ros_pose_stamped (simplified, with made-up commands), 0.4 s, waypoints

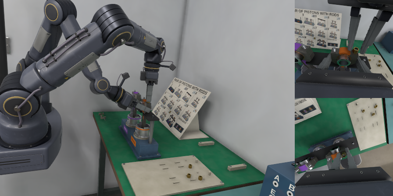R 528 -83 245, 0 0 -100, -30 -95 0, 20. L 524 -54 195, 91 -2 -42, -2 -100 0, 74. Base. Camera 152 -910 484, 39 88 -25, 92 -38 10
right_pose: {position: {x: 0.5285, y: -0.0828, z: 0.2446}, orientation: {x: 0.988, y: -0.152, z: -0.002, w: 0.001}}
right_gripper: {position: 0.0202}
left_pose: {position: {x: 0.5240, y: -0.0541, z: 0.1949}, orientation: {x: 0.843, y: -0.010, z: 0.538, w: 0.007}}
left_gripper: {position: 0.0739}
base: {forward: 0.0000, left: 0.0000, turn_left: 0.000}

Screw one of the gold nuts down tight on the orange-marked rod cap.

right_pose: {position: {x: 0.5282, y: -0.0832, z: 0.2451}, orientation: {x: 0.989, y: 0.145, z: -0.002, w: 0.002}}
right_gripper: {position: 0.0002}
left_pose: {position: {x: 0.5240, y: -0.0540, z: 0.1951}, orientation: {x: 0.842, y: -0.009, z: 0.539, w: 0.007}}
left_gripper: {position: 0.0641}
